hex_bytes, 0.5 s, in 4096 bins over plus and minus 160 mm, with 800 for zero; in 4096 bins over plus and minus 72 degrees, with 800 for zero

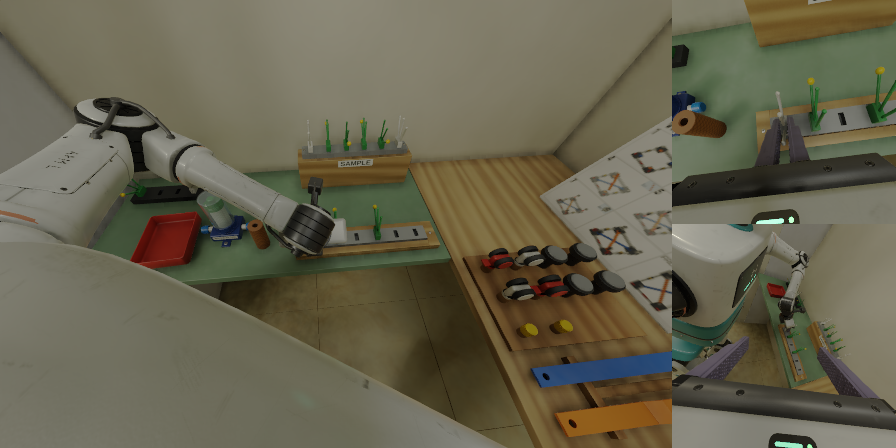R 258 111 26, -66 57 49, 30 -39 87, 128. L -52 481 342, -5 84 54, 100 0 9, 13. Base. Head 24 51. Camera 527, 0 78 62, 100 0 0

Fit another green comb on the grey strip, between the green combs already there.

8008008008008008000008608037DD7FD8027FDBC5800800800800800
